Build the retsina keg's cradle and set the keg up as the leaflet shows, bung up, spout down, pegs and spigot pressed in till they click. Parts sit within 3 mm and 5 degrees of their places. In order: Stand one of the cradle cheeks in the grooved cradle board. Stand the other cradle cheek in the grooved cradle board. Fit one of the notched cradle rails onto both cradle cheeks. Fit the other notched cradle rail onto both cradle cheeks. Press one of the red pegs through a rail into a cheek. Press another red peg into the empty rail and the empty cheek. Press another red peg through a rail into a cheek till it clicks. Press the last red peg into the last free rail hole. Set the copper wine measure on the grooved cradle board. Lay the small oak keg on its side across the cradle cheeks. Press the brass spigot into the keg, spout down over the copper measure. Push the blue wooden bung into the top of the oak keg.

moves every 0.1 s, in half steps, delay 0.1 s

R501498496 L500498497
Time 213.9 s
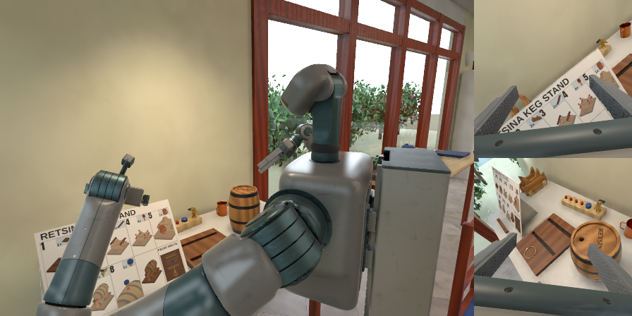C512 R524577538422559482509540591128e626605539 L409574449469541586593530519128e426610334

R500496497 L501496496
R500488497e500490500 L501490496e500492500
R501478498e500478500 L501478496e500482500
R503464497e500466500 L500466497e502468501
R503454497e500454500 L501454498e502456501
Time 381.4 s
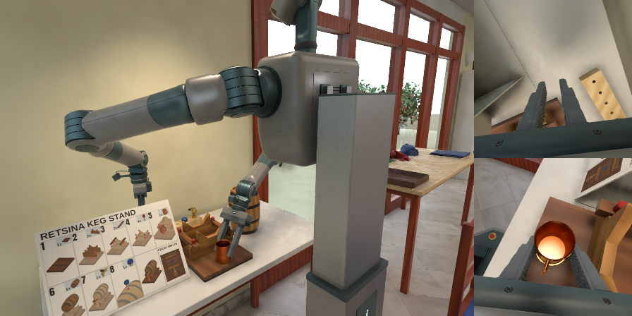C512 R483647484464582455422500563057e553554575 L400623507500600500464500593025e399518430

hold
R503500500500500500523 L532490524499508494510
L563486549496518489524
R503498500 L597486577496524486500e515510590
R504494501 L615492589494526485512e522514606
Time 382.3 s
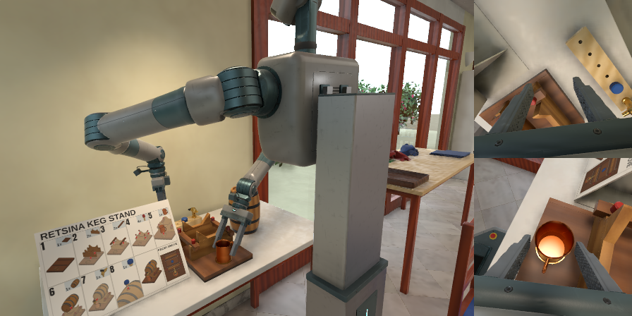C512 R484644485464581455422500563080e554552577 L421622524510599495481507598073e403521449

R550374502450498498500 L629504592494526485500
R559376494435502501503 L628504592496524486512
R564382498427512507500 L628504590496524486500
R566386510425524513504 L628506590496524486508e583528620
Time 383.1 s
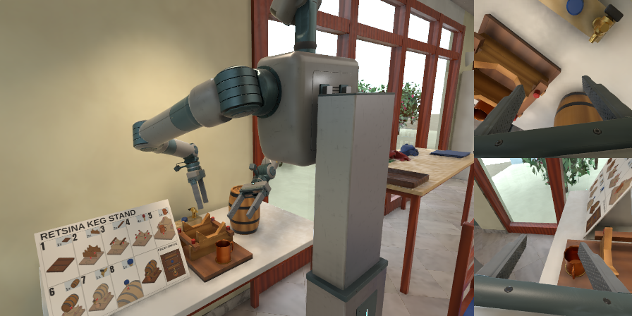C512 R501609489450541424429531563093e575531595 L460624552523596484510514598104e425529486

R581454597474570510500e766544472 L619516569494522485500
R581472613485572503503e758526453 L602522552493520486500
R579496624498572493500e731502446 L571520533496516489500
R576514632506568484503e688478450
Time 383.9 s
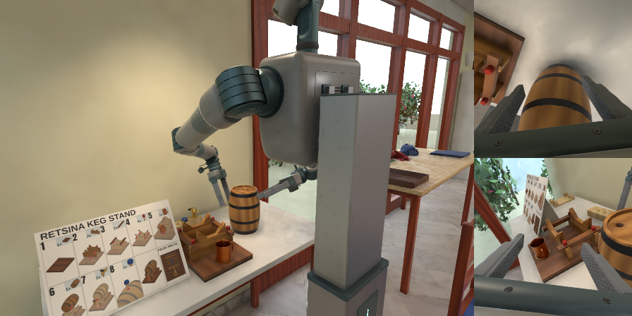C512 R525604524411535471485539591103e641534586 L484629566530592474528518595104e450537505

R539598623522538451500e485474519
R531610613522532445500e458492523
R516608588519526446500e432506529
R503598562515518447500e413514530
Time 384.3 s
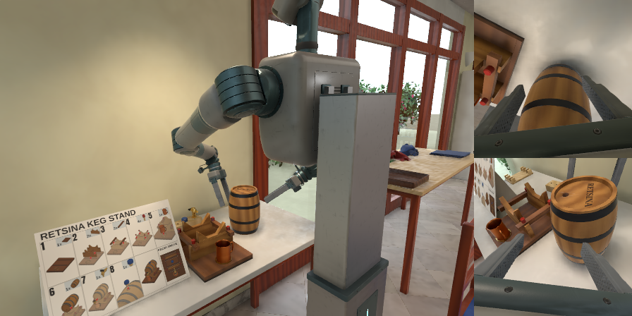C512 R531618544418557495514529595103e641530588 L484629567530592474528517595104e450537505

R498570534510512459500e423514525
hold
hold
hold
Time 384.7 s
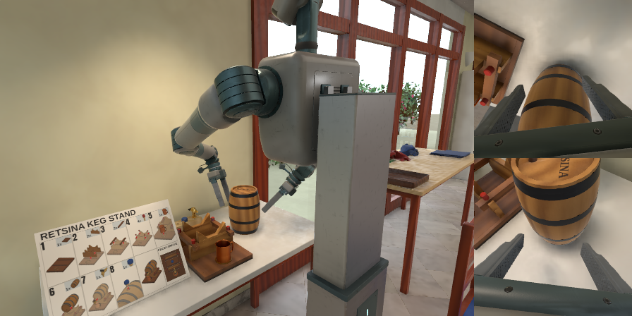C512 R532631552433574505527518595103e631532592 L484629567530592474528517595104e450537505

hold
hold
hold
hold
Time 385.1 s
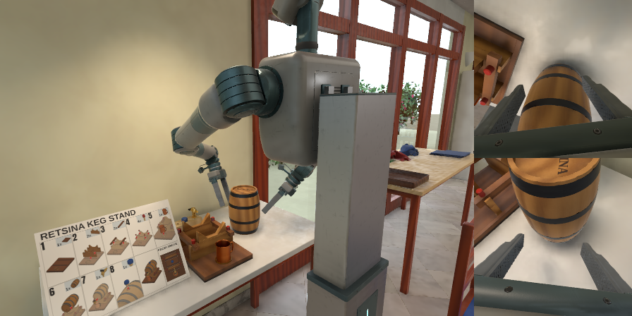C512 R532631552435576506528517595103e630532592 L484629567530592474528517595104e450537505

R498498496
R497498495 L498498496
R495498493 L497498495
hold
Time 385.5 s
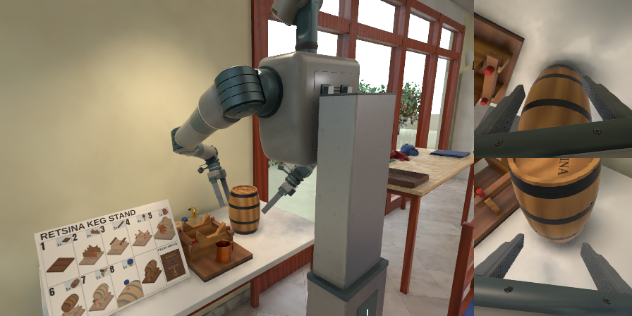C512 R531631552435576506528517595103e629532592 L484629567530592474528517595104e450537505

hold
hold
hold
R482514500 L513518490
R462528502 L525536482500500503500
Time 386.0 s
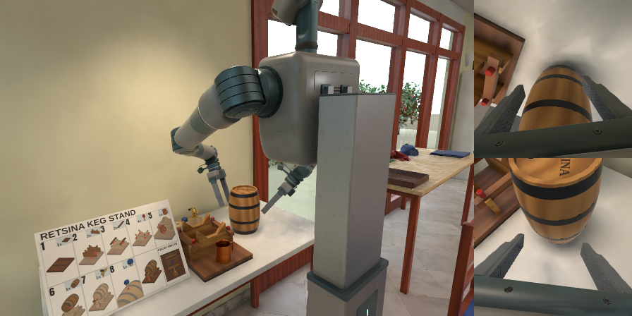C512 R531631552435576506528517594103e629532592 L483629566530592474528517595104e450537504

R449534505499500502500 L536542478e517522498
R448528507 L538534479e514518499
R455516507 L535520482e510510500
R461506507 L534508484
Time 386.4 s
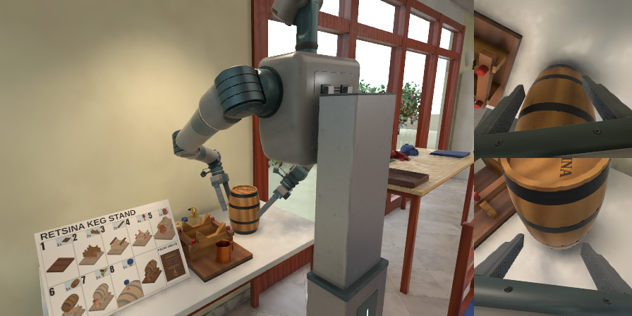C512 R525636553434575505528518594103e623536593 L487634564529592474527518595104e451540504

R467500506 L533502485
R465498505 L537500486
R464496506 L539500488
hold
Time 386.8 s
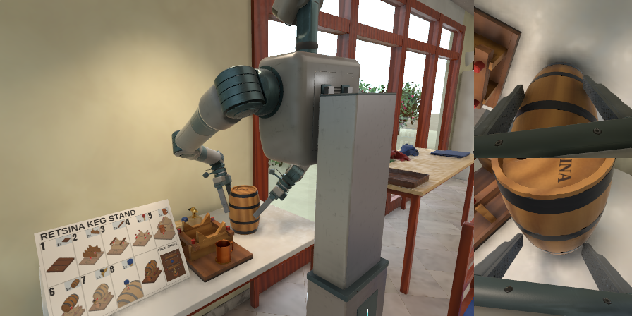C512 R522637553436576505528518594106e619536593 L489636563527593475527518595106e450540503

R465494508 L539500488499500492497
R465494508502500507495 L539500488498500490500
hold
hold
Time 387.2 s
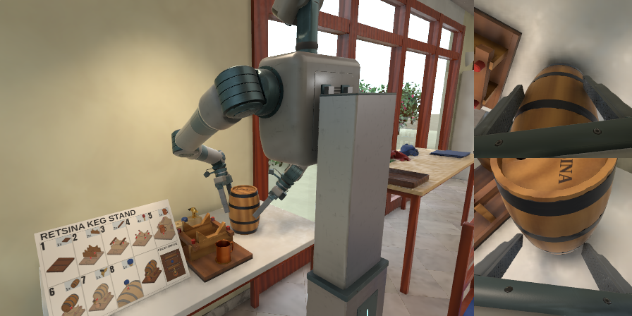C512 R522637553437577505529518594107e617536594 L490636563525594476527517595106e450539503

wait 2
R467482509502498507500 L539486488
R467468509505498507500 L537472489500500490500
R464456512511494509500 L534458489508496491500
R462448518521492512500 L530450491514492493500
R458448523530486517500 L525450492525486495505
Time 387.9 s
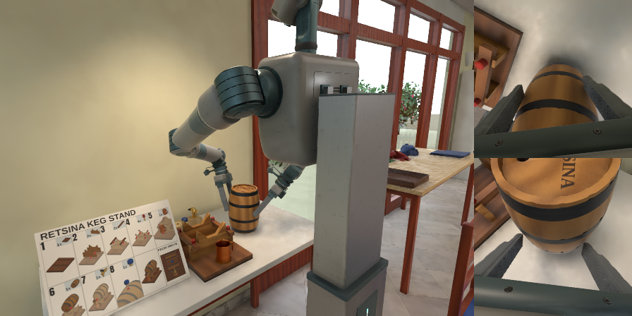C512 R521635554438578505527516595106e616534595 L489632563524595478526515595107e448538503

R453450526539484519500 L519450492532484495507e422474447
R446452528545480521500 L514452493539482496505
R440454529548478521500e487516497 L509452492542482496500
R437454526548476521500e491524492 L506452489544480497500
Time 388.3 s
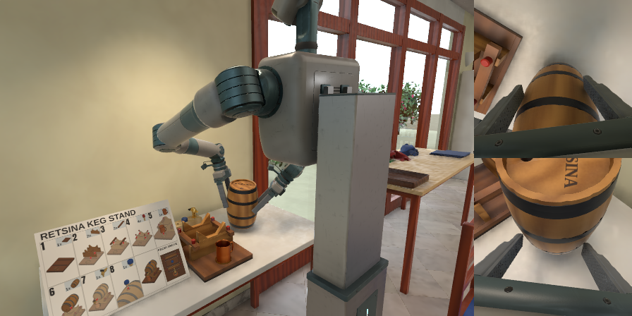C512 R520630557434575512520502598106e616533595 L487626563521598495519501598108e435533495

R434452521548476521500e488524493 L504452485544480497500
R433450515548476521500 L504450483544482497500
R430448510548476521500 L502452478545484496500
R425444503549474519500 L497452475547484497500
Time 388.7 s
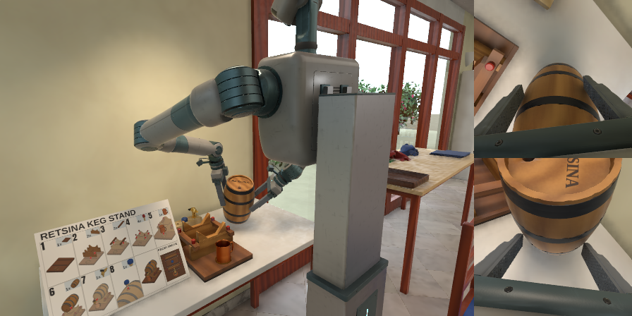C512 R514626561428566522508476597106e616535594 L482619562514596524507475597107e423529484

R422442498547474518500 L496452471547484497500
R418440490546474520500 L492452465547484497500
R417438481546472520500e457522496 L492450462545486498500
R415436474546472520500e461532491 L491452457548486498500
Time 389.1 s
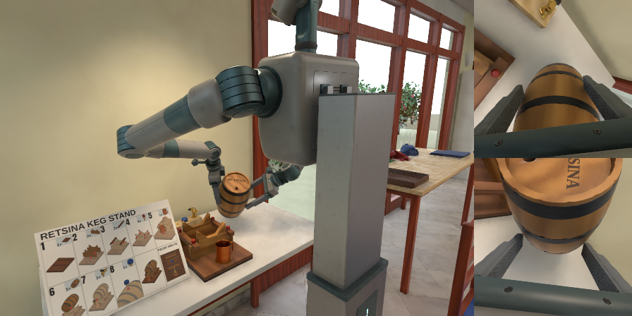C512 R507620562422556529498453588106e611537594 L475612557506588547498453588107e414532469

R414436466546472520500 L490452453548488498500
R412434456546470520500 L486452445550488499500
R407432447546470520500 L483452439548488501500
R406434435544470518500 L480454429548488501500
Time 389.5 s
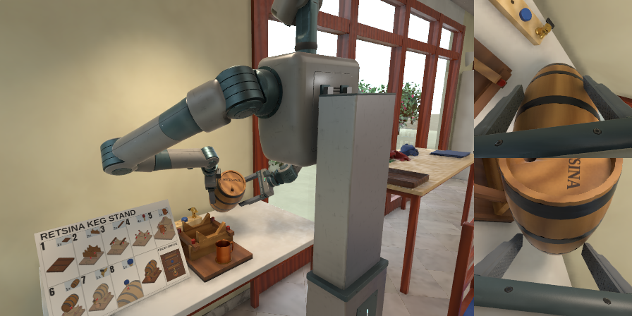C512 R498613560416545532492433573107e606542593 L468606549495574567492433573107e410541449

R404436424546470517500 L478456423548490501500e506548347
R403438410546470517500 L477460411550490502500e512540337
R403442397546470517500 L476464403550490502500
R406450384544470516500 L478472394547492502500
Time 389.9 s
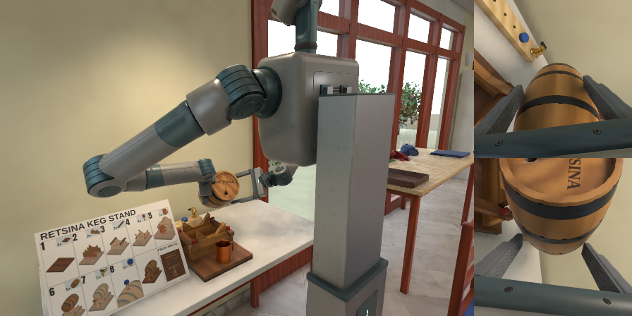C512 R488605551411533531488416553107e594545592 L459600536483555582488416553107e410549425

R410458377540470515500e383532463 L479480393546492504500
R416470372538470513500e382534455 L484492391543494504500
R422486371537470512500e387534451 L488506395543494504500
R433506386535472511500 L500524412539496503500
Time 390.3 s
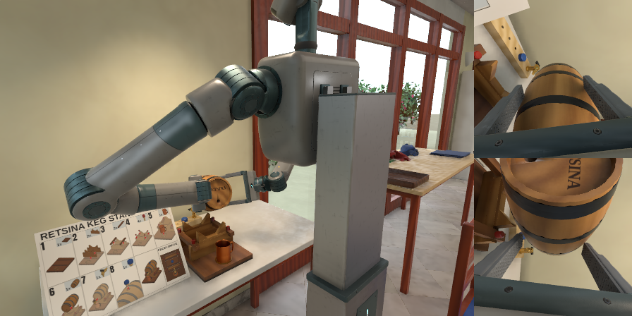C512 R477601536406522527487406531107e579551587 L450599517472534590488406531107e415552398

R448524406529476508500 L512538435533498504500e540526445
R463538431519480508500 L524546465524502502500
R477542450 L533548488
R482532462 L536534506
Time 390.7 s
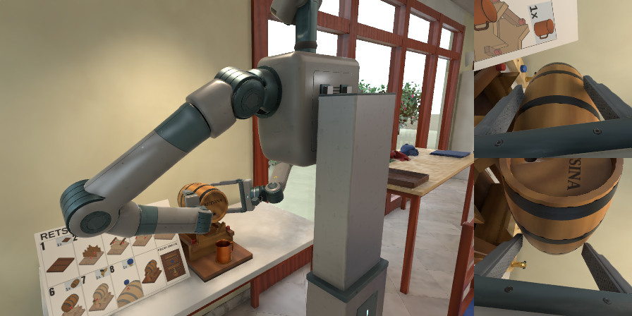C512 R472606526404515523488402515107e569558579 L447606504465518592489402515108e422555384

hold
hold
hold
hold
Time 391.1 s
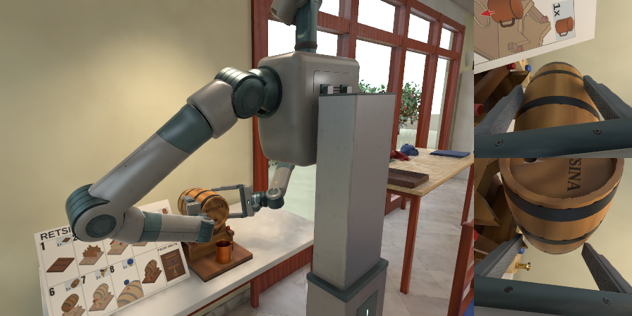C512 R472610525404515523488402514107e569561577 L448610503465517592489402514108e424558384

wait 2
R480492474502490504500 L529492521506512499500
R482496472505490507500 L530496520509512502500
R482502472508490512500 L530502520512512507500
R483506470511490515500 L533506519515512510500
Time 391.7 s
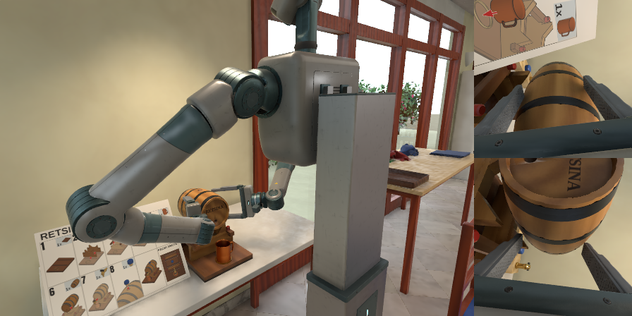C512 R472611525404513523490401513107e569561577 L448611502465516592491401513108e425558384

R484508472510490513500 L533508519514512509500
R484510472508490509500 L533508519511512506500
R482510472 L533510519
R480510474e490512487 L530512520
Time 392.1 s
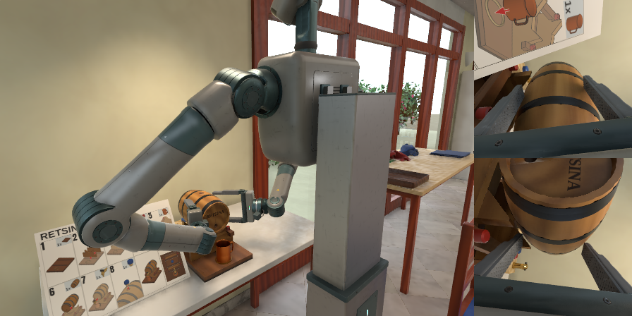C512 R473614524403507523495400507107e570565574 L448614502464509593496400508108e427561384

R480506474
hold
hold
hold
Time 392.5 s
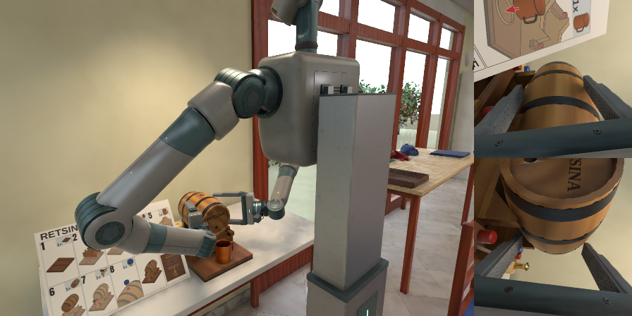C512 R473616524403506523495400507107e571567572 L448615502464508593496400508108e428563385

R490494481 L520494516
R497490487500490503510 L511492509504512498510
R507488495502490501509 L503488503504510498508
R515484510502494501509 L491486492503506500509
R520480514 L485480487
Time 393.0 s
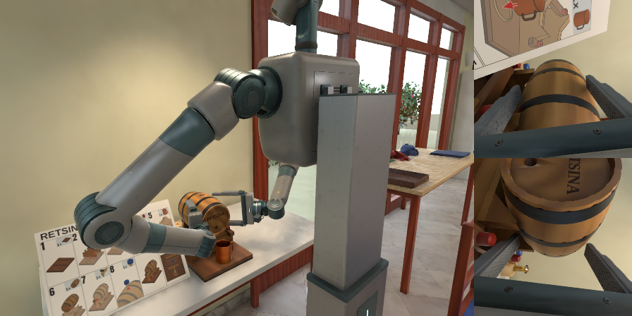C512 R472616523402507521495400507117e571566573 L449615503467509594496400508116e427562385

R520484514 L488484480
L500484459e489472478
R507494504 L517482431500502500500
R504496501 L526474408496508499500
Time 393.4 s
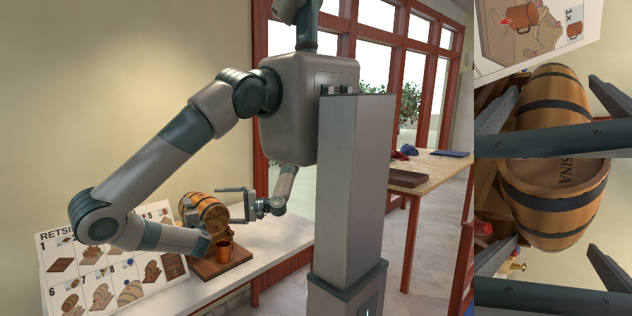C512 R475613525402506519495400506126e573564576 L447613500468507595496400506126e426559382

L526462408493516496488
L510442441487526494500
R508498499 L491426482482536493485
R538494495e543512501 L475414524478542492500
